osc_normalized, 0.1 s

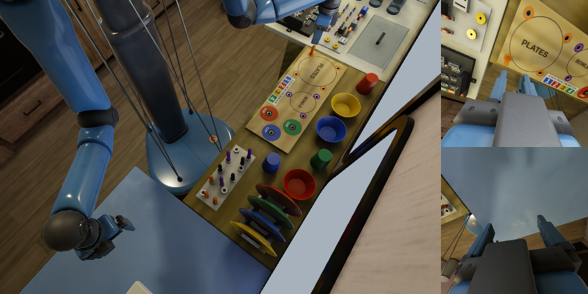R 399 -431 943, 0 0 -100, 0 -100 0, 94. L 270 577 894, 0 1 -100, 46 -89 0, 34. Base. Camera 644 -232 1671, -32 24 -91, 66 75 -3

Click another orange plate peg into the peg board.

[0.000, 0.000, 0.000, 0.000, 0.000, 0.000, -1.00, 0.029, -0.139, 0.012, 0.000, 0.000, 0.000, 0.28, 0.000, 0.000, 0.000]
